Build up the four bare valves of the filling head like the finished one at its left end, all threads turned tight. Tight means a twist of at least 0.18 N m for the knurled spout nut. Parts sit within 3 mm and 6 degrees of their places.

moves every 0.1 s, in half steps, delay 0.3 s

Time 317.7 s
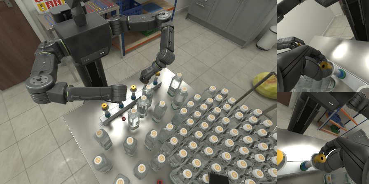C556 R477664354501600500494500600020t513523605i520556605m505556605r492535547l482535543e408610328 L515664386500600499596500528018t518476604i521445605m505445605r492464547l482465543e541610463

L498498496502498500500t495488497i498509498m500506498
L498498494502488500500t498496499i499503499m500502499
L500498494504456500500t500501500i500499500m500499500
L500500496504418502500i500499500m500498500
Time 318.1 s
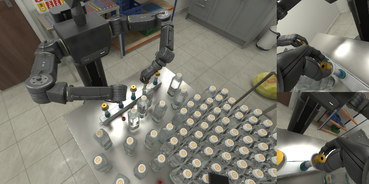C556 R476664354501600500494500600020t513523605i520556605m505556605r492535547l482535543e408610328 L515664387500600498594500534019t516476604i521445605m505444605r492464547l482465543e541611466

L500500498504388502500t498501500i500499500m500498500e493476565
L498498502502380502500t499502500i500499500m500497500
L494496502498410502500t498506500i499494499m500494500r500500501l500500501
Lt498507500i499494499r500501503l501502502
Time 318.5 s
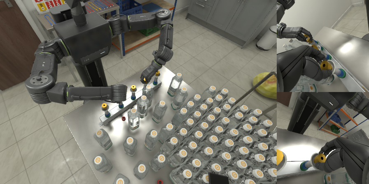C556 R477664354501600500494500600020t513523605i520556605m505556605r492535547l482535543e408610328 L516664386501600500581499559023t517478604i522442606m505443605r492464547l482465543e541610469

L494496500498480502500t497505500m500497500r500502506l500502504
L498498500i499499500l500501503
Lr500500503l500500502
Lt499500500r500499503l500500501
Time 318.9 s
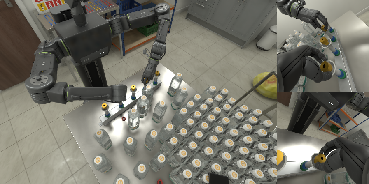C556 R476664354501600500494500600020t513523605i520556605m505556605r492535547l482535543e408610328 L516664386500600500547500588033t515483604i521438605m505438605r492465548l482465544e540606477

Lr500500502l500500501
L498498502500500498500l500500501
Lt500495500i500505500m500505500r500501501l501500503
Lr500500501
Lt500495500m500505500
L498500502t500496500i500505500m500505500
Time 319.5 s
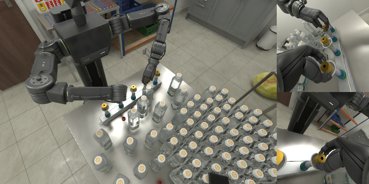C556 R477664354501600500494500600020t513523605i520556605m505556605r492535547l482535543e408610328 L516664386499600500544500590036t513485604i520437605m505437605r492466554l482467547e540606478

Lt500496500m500505500
Lt500501500i500505500m500505500
Li500499500m500506500
Lt500493498i499503499m500503498
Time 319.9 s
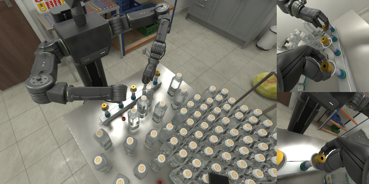C556 R477664354501600500494500600020t513523605i520556605m505556605r492535547l482535543e408610328 L516663386500600500544500590025t513480605i520442605m505443605r492466555l482467550e540606478

Lt501481495i499508497m500507496r500500498l500500498
Lt502473491i498513496m499511494
L496498502500508500500t502479494i499510497m499510496r500500497
L496498502500520500500t503481494i499510497l500500498
L496498500500532500500i499511497r500500498
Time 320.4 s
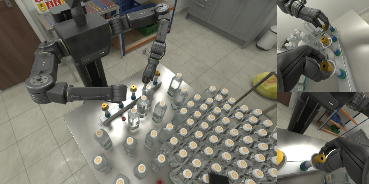C556 R477664354501600500494500600020t513523605i520556605m505556605r492535547l482535543e408610328 L516664386500600500544500590020t512478604i520444605m505447605r492466555l482467549e540606478

L496498500500540500500r500500498l501500498
L496498500500544500500t502478492i498512496m500510495r500500498l501499498e504506476
L496498502500544500500t502475491i498514496m500511495r500500498
L494498502500544500500t501473489i498515495r500500498l500500498
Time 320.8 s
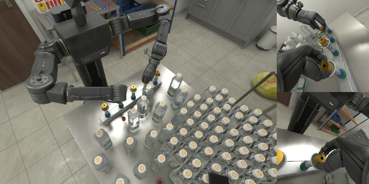C556 R477664354501600500494500600020t513523605i520556605m505556605r492535547l482535543e408610328 L516664386500600501554500584019t513477604i520444605m504448605r492466552l482467547e540607477

L494498502500544500500t499473489i498516495r500500498l500500498
L494498502500544500500
L492498505500546500500t497473489i498517494r500499498
L492498505500538500500
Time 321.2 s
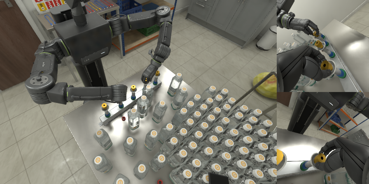C556 R477664354501600500494500600020t513523605i520556605m505556605r492535547l482535543e408610328 L516664386500600500572499569018t517476604i520444605m504449605r492466550l482466545e541608473

L492498505500526500500t494474489l500499499
hold
Lt493473489m501508496r499499499
hold
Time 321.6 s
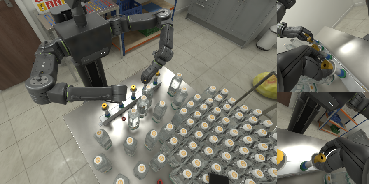C556 R477664354501600500494500600020t513524604i520556605m505556605r492535547l482535543e408610328 L516664385500600500586500551017t518476604i519443605m503450604r492465548l482466543e541610469

hold
Lt495486496i500509498m501504498
L495500506t501500500i500501500m500501500r501500500
Lt501501500i500499500m500499500
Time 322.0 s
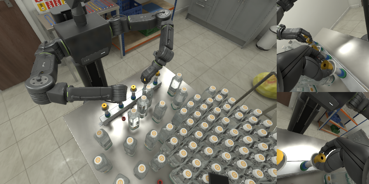C556 R477664354501600500494500600020t513523604i520556605m505556605r492535547l482535543e408610328 L516664385500600500587500549018t517477604i519443605m504450604r491465547l482465543e541610468

Lt500501500i500498500m500498500
Lt500501500i500498500m500497500
L496496504t500502500i500497500m500496500
L496486502t498508500i500492500m500488500r500502502l500501503
L498472502t496507500i500495500m501487500r499501505
L498458502t496505500i501498500m502490500l500502505e496478500
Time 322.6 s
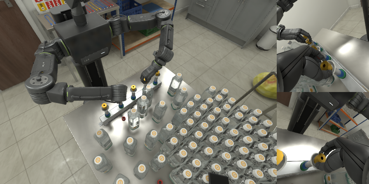C556 R477664354501600500494500600020t513523604i520556605m505556605r492535547l482535543e408610328 L516664386500600500588500548023t518479605i519441606m503447605r492465547l482465543e541610468

L498450504t497501500m502497500r500500503l500501503
L496450502t498500500m501501500r500499503l500500502
L496458502l500500501
Rt498513496i500495499r499501499 Lr500500502l500500501
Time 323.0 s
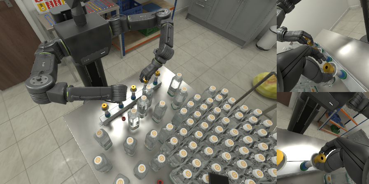C556 R477664354501600500494500600020t513523605i520556605m505556605r492535547l482535543e408610329 L515659386500600500588500548039t515486605i520436606m504434605r492466551l482467547e541609468

L498486502l500500501
Lr500500501l500500501
Lr500500501
Ll501500501
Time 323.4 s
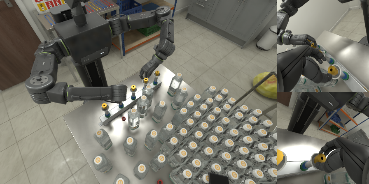C556 R477664354501600500494500600020t513523604i520556605m505556605r492536547l482535543e408610329 L515653386500600500588500548038t513486605i520436606m505436605r492466554l482467548e540606469

hold
R498500502500524500500t501519493i499493498m499492497
R498500502500570500500t501520493i498492498m499491497e445490487
R498500500500612500500t502521493i498491498m499490497
R498498502500638500500m500491497e403454490
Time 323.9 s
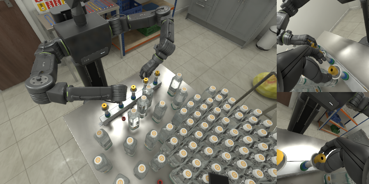C556 R477664354501600500494500600020t512523604i521556605m505556605r491536547l482535543e408610328 L515653386500600500588500548038t513486605i520436606m505436605r492466555l482467550e540606469

R498498502500634498500
R500498502502612498500e441432511
R500498502502592498500
R500498502502580498500
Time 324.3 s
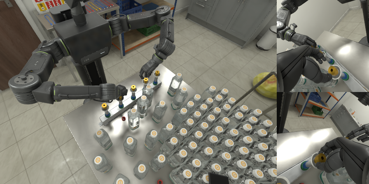C556 R476664354499600498551502586019t512524604i521556605m505556605r491536547l482535543e397606326 L515653386500600500588500548038t513486605i520436606m505436605r492466555l482467550e540606469

R500498502500576500500e501418536
R500498502500574500500e514414543
R500498500500574500500e524414550
R498500502500574500500e526432542
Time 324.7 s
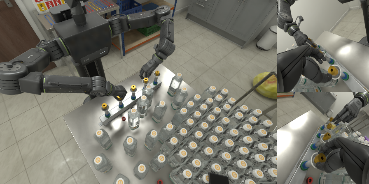C556 R476664354500600499588501548019t512524604i521555605m505556605r491536547l482535543e389595329 L515653386500600500588500548038t513486605i520436606m505436605r492466555l482467550e540606469

R498500502502574500500e518472519
R500500502502576500500e507514491
R500498500500576498500t504521493i498491497
R500498498500576498500
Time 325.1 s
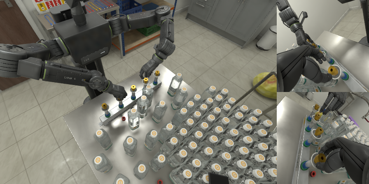C556 R476664354499600499599501514019t512524604i521556605m505556605r491536547l482535543e392581336 L515653386500600500588500548038t513486605i520436606m505436605r492466555l482467550e540606468

R500498498498576498500t507520493i498491497
R500498498500576498500
R500498498500568500500
R500500498500554500500
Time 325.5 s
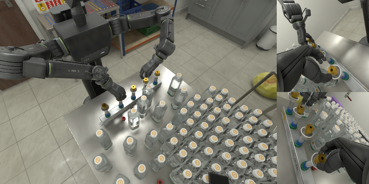C556 R476664355499600500595501468019t510524604i521555605m505556605r491536547l482535543e393583335 L515653386500600500588500548038t513486605i520436606m505436605r492466555l482467550e540606468

R498500498500540500500t509521493
R498498498498530500500
R498500500500494500500
Rt511522492
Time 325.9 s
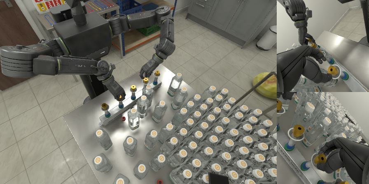C556 R477664355499600500578500437019t509524604i521554605m505556605r491536547l482535543e400583337 L515653386500600500588500548038t513486605i520436606m505436605r492466555l482467550e540606468

hold
hold
hold
R500498500500496500500t507514496i498494498m500494498
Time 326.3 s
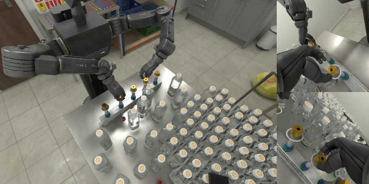C556 R477664355499600500577500436019t510524604i521554605m505556605r491536547l482535543e401583337 L515653386500600500588500548038t513486605i520436606m505436605r492466555l482467550e540606468

R500498502500488500500t502503500i500499500m500498500
R500498502502456500500t500499500i500501500m500501500e469504491
R498500502502420500500t500499500i500502500m500502500e444522477
R496500502502394500500t501499500i500503500m500502500e433532471
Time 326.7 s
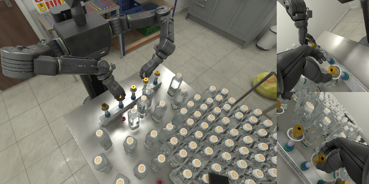C556 R477664355499600500579500438019t510523604i521555605m505556605r491536547l482535543e400583336 L515653386500600500588500548038t513486605i520436606m505436605r492466555l482467550e540606468

R494500500502386498500t501499500i500503500m500503500
R496498498502408496500t501493499i500507500m500506499r500500501l500500501
R500496500502444496500t501494499i500505500m500507499r500498505l501497503
R500496500500476496500t502496500i499504500m500504500r500499504l500499503
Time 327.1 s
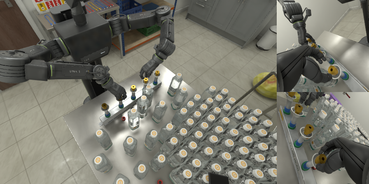C556 R476664355498600500597502476024t510521605i521557605m505558606r491536547l482535543e393585334 L515653386500600500588500548038t513486605i520436606m505436605r492466555l482467550e540606469

Rm500500501r500498504l501498505
Rr500499504
Rm500499500r500499504l501499503
Rr500501503
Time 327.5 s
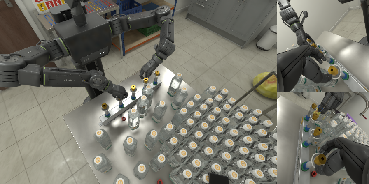C556 R476664355500600500600500508036t512515604i520563605m505565605r491535551l482534545e389588332 L515653386500600500588500548038t513486605i520436606m505436605r492466555l482467550e540606469

R498498502r500500502l500500501
Rt500503500i500498500m500496500r500500501l500500501e502508496
Rt500505500i500496500m500495500
Rm500495500
Rt500504500i500496500m500495500
